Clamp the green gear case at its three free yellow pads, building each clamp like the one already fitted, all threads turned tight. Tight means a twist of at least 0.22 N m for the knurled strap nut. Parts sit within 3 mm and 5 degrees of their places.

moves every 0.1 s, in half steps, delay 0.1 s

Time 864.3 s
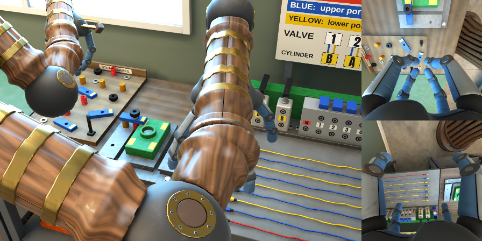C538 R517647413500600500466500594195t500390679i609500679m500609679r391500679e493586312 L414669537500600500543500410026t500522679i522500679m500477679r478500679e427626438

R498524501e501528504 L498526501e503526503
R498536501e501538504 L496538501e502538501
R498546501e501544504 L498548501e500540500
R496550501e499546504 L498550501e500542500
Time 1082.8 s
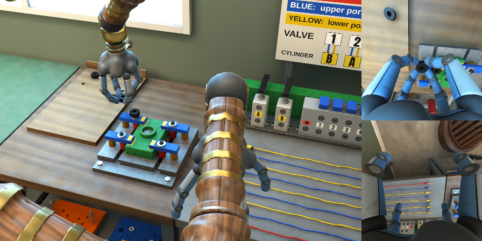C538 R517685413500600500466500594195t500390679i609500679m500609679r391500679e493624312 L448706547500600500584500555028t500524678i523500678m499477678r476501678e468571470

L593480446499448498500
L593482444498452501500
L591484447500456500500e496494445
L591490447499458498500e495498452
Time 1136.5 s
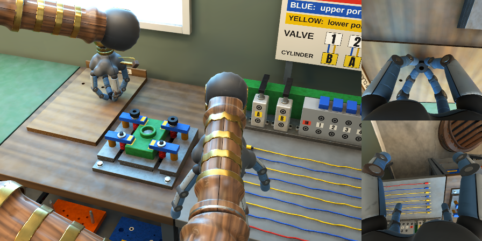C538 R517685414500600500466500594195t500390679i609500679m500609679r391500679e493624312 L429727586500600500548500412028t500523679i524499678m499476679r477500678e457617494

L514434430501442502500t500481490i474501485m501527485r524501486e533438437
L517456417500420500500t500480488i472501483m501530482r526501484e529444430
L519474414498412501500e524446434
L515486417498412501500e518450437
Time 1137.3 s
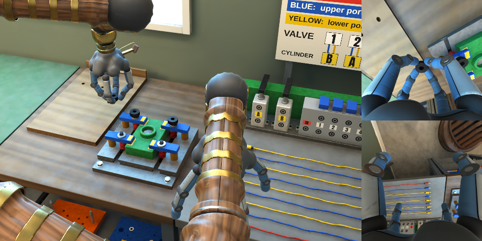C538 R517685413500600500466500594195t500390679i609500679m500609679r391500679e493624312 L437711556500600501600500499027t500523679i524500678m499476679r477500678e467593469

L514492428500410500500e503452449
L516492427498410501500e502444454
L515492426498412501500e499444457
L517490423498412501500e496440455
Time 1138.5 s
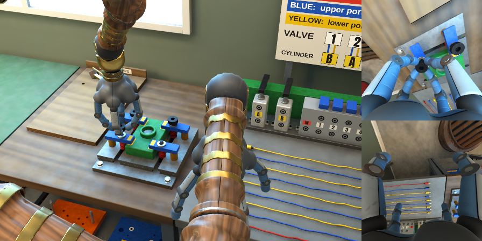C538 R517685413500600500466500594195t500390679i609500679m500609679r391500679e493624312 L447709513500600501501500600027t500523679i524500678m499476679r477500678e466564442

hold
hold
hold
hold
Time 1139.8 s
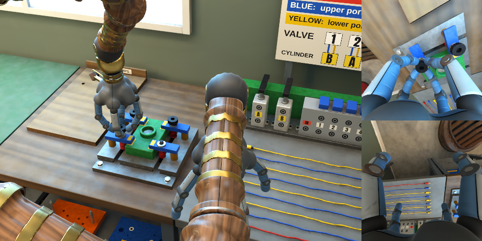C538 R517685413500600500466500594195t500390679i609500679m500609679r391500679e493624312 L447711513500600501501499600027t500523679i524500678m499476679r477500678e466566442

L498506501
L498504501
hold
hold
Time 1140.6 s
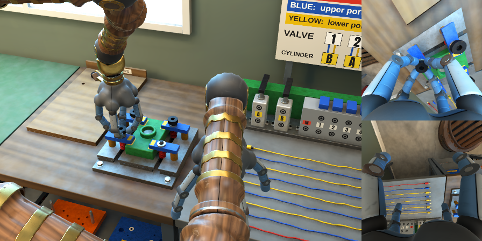C538 R517685413500600500466500594195t500390679i609500679m500609679r391500679e493624312 L447712513500600501515499599027t500523679i523499678m499476679r477500678e466569440

L499506502500604500500e492558461
L498506501500606500500
L496506501500606500500
L496506501500606500500e485558460
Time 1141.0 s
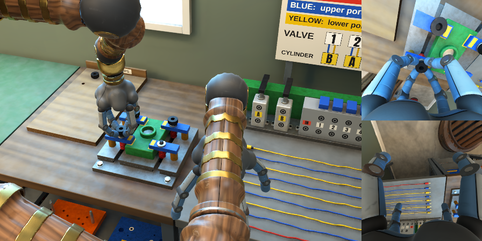C538 R517685413500600500466500594195t500390679i609500679m500609679r391500679e493624312 L447712513500600501577499564027t500523679i523500678m499476679r477500677e464580431

L496506501500604500500
L497506503500604500500
L497506503500606500500
L496506501500606500500
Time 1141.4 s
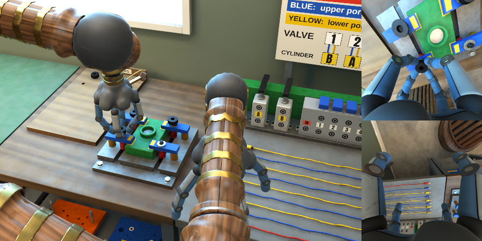C538 R517685413500600500466500594195t500390679i609500679m500609679r391500679e493624312 L447712513500600501600500491027t500523679i523500678m499476679r477499677e460592422

L496506501500606500500e474566472
L497506503501606502500
L497506503501606502500
L497504503500606500500
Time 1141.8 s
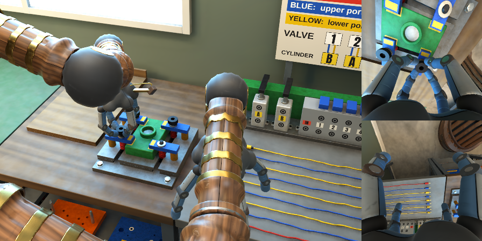C538 R517685413500600500466500594195t500390679i609500679m500609679r391500679e493624313 L447712513500600501563501423027t500523679i524500678m500476679r477499677e454606415

L497504503500604500500e465568485
L496506501500604500500
L496504501500606500500
L497504503501606502500e457574493
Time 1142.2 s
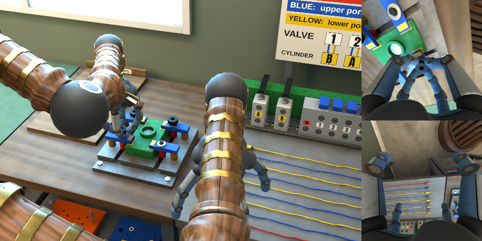C538 R517685413500600500466500594195t500390679i609500679m500609679r391500679e493623313 L447712513500600501490501401027t500523679i523500678m500476679r477499677e446621411

L497504503501606502500
L499504502500606500500
L497504503500606500500
L497504503500606500500e444574509
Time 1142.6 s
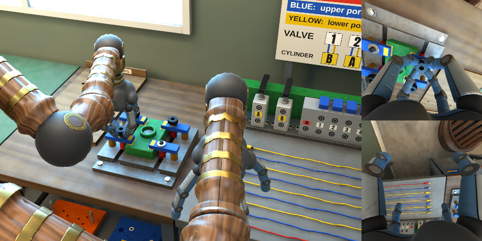C538 R517685413500600500466500594195t500390679i609500679m500609679r391500679e493624313 L447712513500600501422500438027t500523679i524500678m500476679r477500677e436637410

L499504502500606500500
L499504502500606500500
L499504502500604500500e436574525
L496504501500604500500
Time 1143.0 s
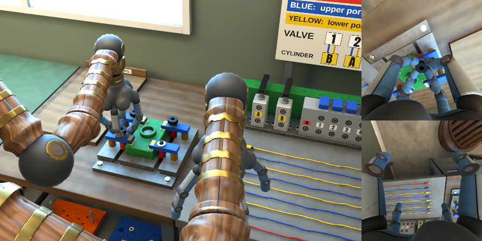C538 R517685413500600500466500594195t500390679i609500679m500609679r391500679e493623313 L447712513500600501401499512027t500523679i524500678m500476679r477499677e423654412

L496504501499606498500e431570537
L499504502499600498500
L499504502500562500500
L496504501500522500500
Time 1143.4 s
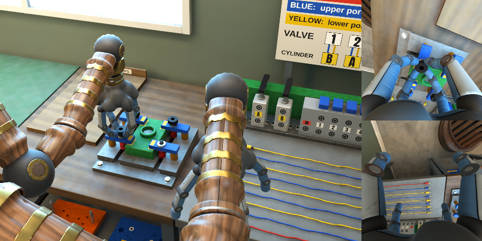C538 R517685413500600500466500594195t500390679i609500679m500609679r391500679e493624313 L447712513500600501437499578027t500523679i524500678m500476679r477499677e408668420

L496504501499504498500
hold
Lt500484492i478501488m501523488r520501489
Lt500495498i492501497m500508497r507500497e515490494
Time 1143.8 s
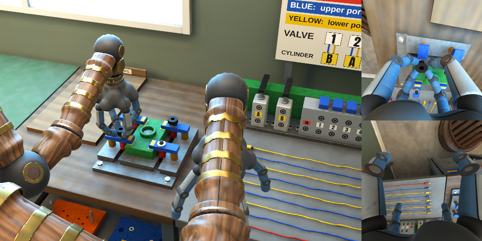C538 R517685413500600500466500594195t500390679i609500679m500609679r391500679e493624312 L447712513500600501445499583027t500523679i524500678m500476679r477499677e406670421

Lt500501500i501500500m500499500r499500500e522484488
L499504502500498500500t500501500i501500500
L498504501500494500500t500502499i502500499m500499499r499500499
L496502501500488500500t500502499i502500499m500498499r498500499
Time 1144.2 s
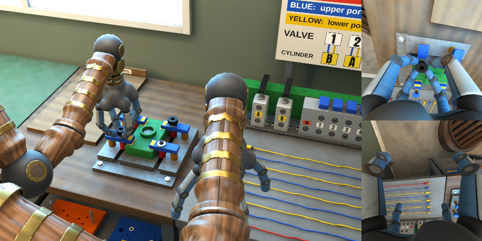C538 R517685413500600500466500594195t500390679i609500679m500609679r391500679e493624312 L447712513500600501444499583031t500525679i525500679m499474679r475499678e409668420

L496502501500476500500t500505500i505500500m500495500r495500500
L498500501499442498500t500505500m500495500r493500501
L498498499499412498500r496500501e564436467
L498498499500398500500t500501500
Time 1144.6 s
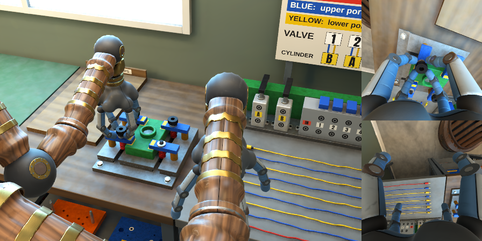C538 R517685413500600500466500594195t500390679i609500679m500609679r391500679e493624312 L447713513501600500426500568040t500530679i530500678m500470679r471499678e413664417

L498500501500396500500
L497500503500396500500e565424481
L497498503500394500500
L498498501500396500500
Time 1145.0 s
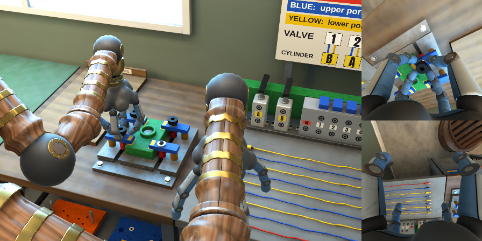C538 R517685413500600500466500594195t500390679i609500679m500609679r391500679e493623312 L447713513501600500400501496042t500531679i531500679m500469678r469499678e428648411

L498500501501396502500e555426496
L498498501501396502500
L498498501500396500500
L496500501500396500500e548426508
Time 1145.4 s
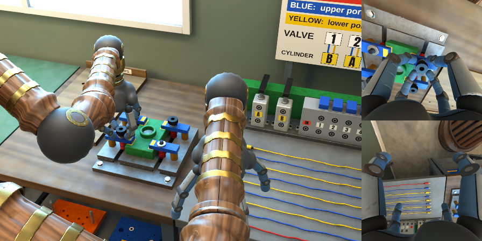C538 R517685413500600500466500594195t500390679i609500679m500609679r391500679e493623312 L447713513500600500433500425042t500531679i531500679m500469678r469499678e440631410

L498498501500396500500
L498498501500396500500
L496500501500396500500e538430519
L498498501502396499500
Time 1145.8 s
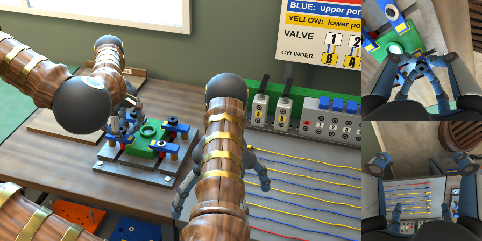C538 R517685413500600500466500594195t500390679i609500679m500609679r391500679e493624312 L447713513500600500507500400042t500531679i531500679m500469678r469499678e450616413

L498498501502394499500
L496498501500394500500
L498498501499396498500e528438536
L499500502499396498500
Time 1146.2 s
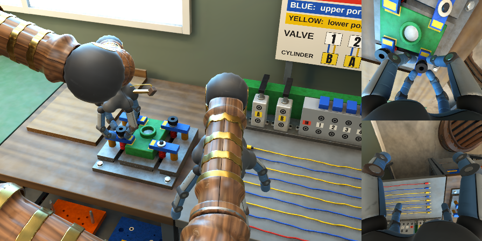C538 R517685413500600500466500594195t500390679i609500679m500609679r391500679e493624312 L447713513500600501577501436042t500531679i531500679m500469678r469499678e457601418

L498500501500396500500
L498498501500396500500e520442538
L498498501500396500500
L496498501500396500500
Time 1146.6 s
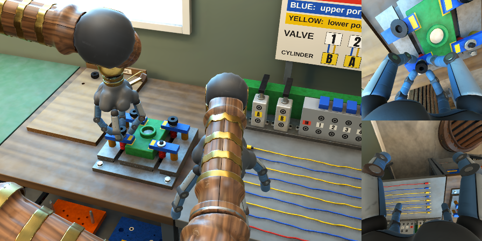C538 R517685413500600500466500594195t500390679i609500679m500609679r391500679e493624312 L447713513500600501600499510042t500531679i531500679m500469678r469499678e462588426

L496500501500396500500e515446550
L498500501499396498500
L498498501499396498500
L496498501500396500500
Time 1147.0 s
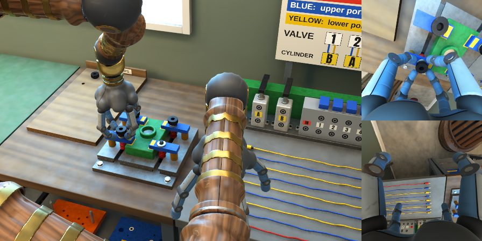C538 R517685413500600500466500594195t500390679i609500679m500609679r391500679e493623312 L447713513501600501563499578042t500531679i531500679m500469678r469499678e465575436

L498498501500402500500
L498500501500440500500
L498500501500480500500
hold
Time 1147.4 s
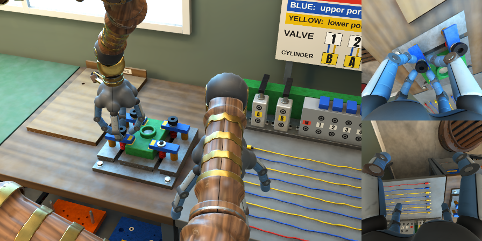C538 R517685413500600500466500594195t500390679i609500679m500609679r391500679e493623312 L447713513500600501502499600042t500531679i531500679m500469678r469499678e466567444

L496498501
hold
hold
Lt500495500i495500500m500504500r504501500
L498500501498502501500
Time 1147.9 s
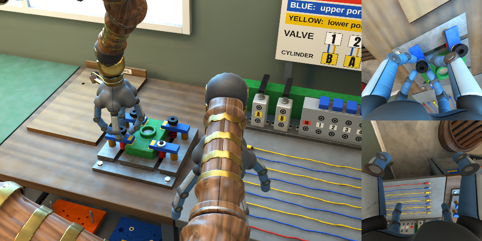C538 R517685413500600500466500594195t500390679i609500679m500609679r391500679e493623312 L447713513500600501501499600042t500531679i531500679m500469678r469499678e466567444

L498500501498504501500t500495500i495500500m500504500
L498500501500508500500t500495500i495500500m500504500r504500500
L496500501500520500500t500498500i495500500m500504500
L496502501500536500500t500501500i499500500m500505500r504500501
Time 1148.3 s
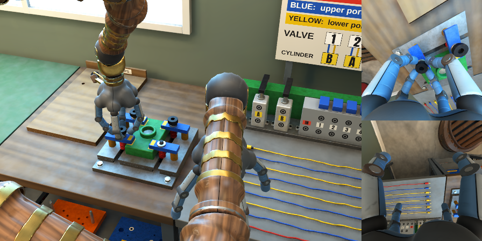C538 R517685413500600500466500594195t500390679i609500679m500609679r391500679e493623312 L447713513500600501504499600032t500525679i526500679m500473679r473500678e466567444

L498502501500564500500t500496498i495500497m501505498r504500498e497532472
L498502501500590500500t500487494i484501491m501514492r515500492
L496500501500602500500t500480490i474501485m501523486r524499486
L496498501500604500500t500479488i471502483m501526484r526500484
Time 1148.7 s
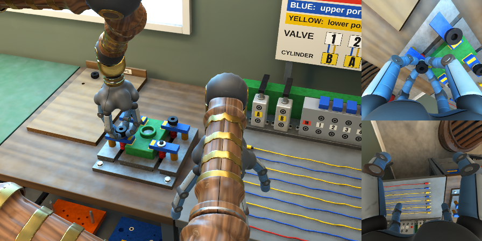C538 R517685413500600500466500594195t500390679i609500679m500609679r391500679e493624312 L447713513500600501548500587029t500524679i524499679m499476678r476500678e465573437

L496498501500604500500e488552462
L496498501500602500500i473503484
L496498501500602500500
L496498501500604500500
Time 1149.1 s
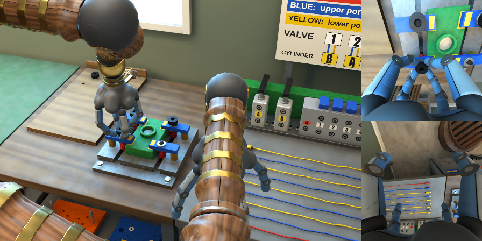C538 R517685413500600500466500594195t500390679i609500679m500609679r391500679e493623312 L447713513500600501596500527027t500523678i523499678m499476678r476500678e463585427

L496498501500604500500e480560470
L496498501500604500500
L496498501500604500500
L497498503500602500500e475560478
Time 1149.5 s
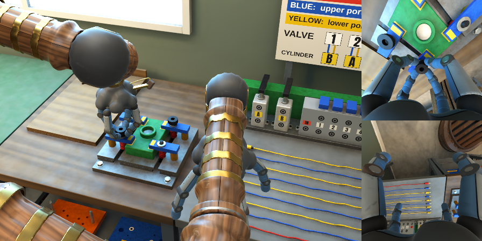C538 R517685413500600500466500594195t500390679i609500679m500609679r391500679e493624312 L447713513500600501587500451027t500523678i523499678m499476678r476500678e458598419

L497498503500602500500
L496498501501604502500
L496498501501604502500i473504484m502526484e466564482
L496498501500604500500
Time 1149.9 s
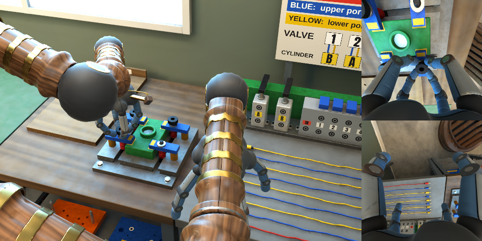C538 R517685413500600500466500594195t500390679i609500679m500609679r391500679e493624312 L447713513500600501527501404027t500523678i523499678m499476678r476500678e451613413

L497498503500602500500
L497498503500602500500
L498498501500604500500e460568496
L496498501500604500500
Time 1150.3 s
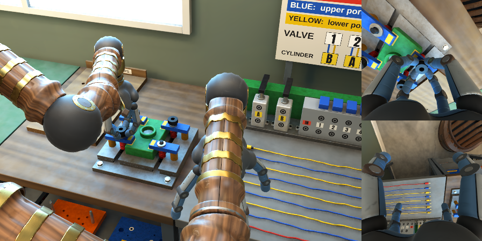C538 R517685413500600500466500594195t500390679i609500679m500609679r391500679e493623312 L447713513500600501451501413027t500523678i523499678m499476678r476500678e442628410

L497498503500604500500
L497496503501604502500
L499496502500602500500i473505484e447568512
L498498501500602500500
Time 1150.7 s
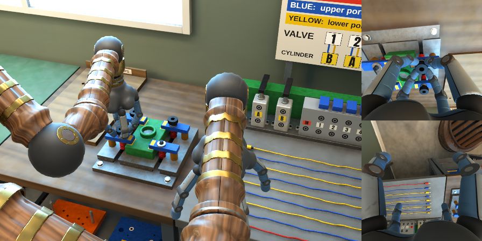C538 R517685413500600500466500594195t500390679i609500679m500609679r391500679e493624312 L447714513500600501403500474027t500523678i523499678m499476678r476500678e431644410

L496498501500604500500
L496496501500604500500e440570530
L499496502499602498500
L499496502499596498500e442560540
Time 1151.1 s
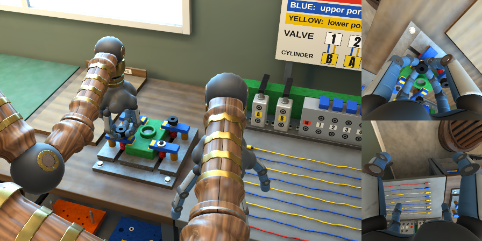C538 R517685413500600500466500594195t500390679i609500679m500609679r391500679e493624312 L447714513500600501413499550027t500523678i523499678m499476678r476500678e417660414

L496496501500560500500
L496496501500520500500
hold
hold
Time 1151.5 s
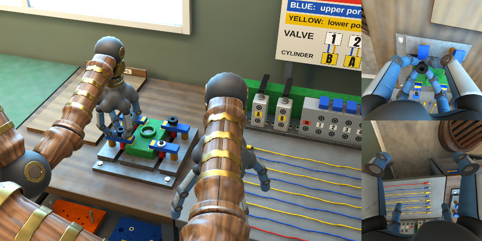C538 R517685413500600500466500594195t500390679i609500679m500609679r391500679e493624312 L447714513500600501445499584027t500523678i523499678m500476678r476500678e408669419

Li473505484m502525485r526502484
hold
L498494501
hold
L496494501
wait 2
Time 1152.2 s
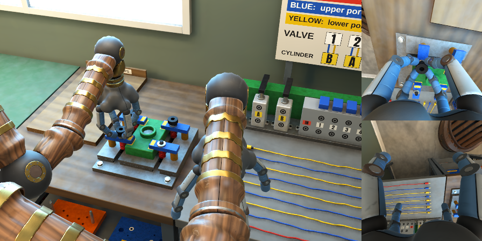C538 R517685413500600500466500594195t500390679i609500679m500609679r391500679e493624312 L447714513500600501445499583027t500523678i523500678m500477678r476500678e408668419

Lt500485492i479504489m501519490r520501489e516490498
Lt500495498i493501497m500507497r507500497e523484494
L498494501499498498500t500501500i501500500m500499500r499500500
L498494501500496500500r499500500
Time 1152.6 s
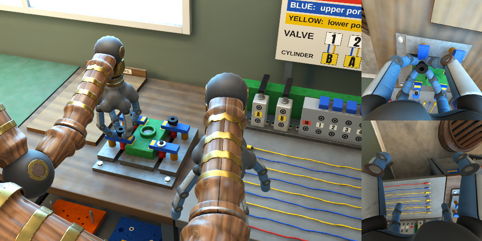C538 R517685413500600500466500594195t500390679i609500679m500609679r391500679e493624312 L447713513500600501444499583029t500524679i524500679m500476678r476500678e410667418

L496496501500488500500t500501499i501500499m500499499r499500499
L496498501500476500500t500502499i501500499m500498499r498500499
L498500501499442498500t500505500i505500500m500496500r496500500e542458480
L498500501499412498500m500495500r495500500
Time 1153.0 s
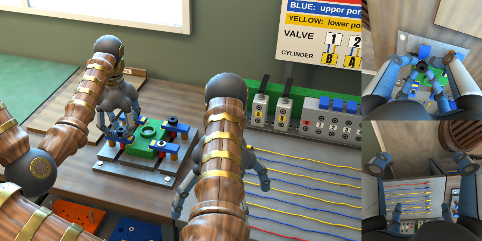C538 R517685413500600500466500594195t500390679i609500679m500609679r391500679e493624312 L447713513500600501432499573034t500527678i526500678m500473678r473500678e412665417

L499500498500398500500m500496501r497500501
L498500501500396500500m500499501e569424478
L498498501500396500500m500500501
L496498501500396500500
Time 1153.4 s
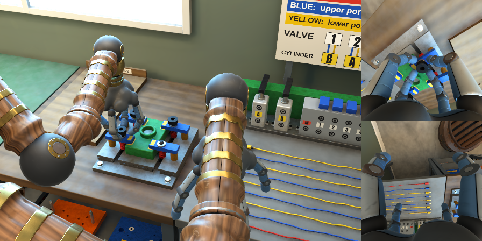C538 R517685413500600500466500594195t500390679i609500679m500609679r391500679e493624312 L447713513501600501400501505042t500530679i530500679m500469679r469500679e426650411

L496498501500396500500e559424495
L498498501500396500500
L498498501500394500500
L498498501500396500500e548426508
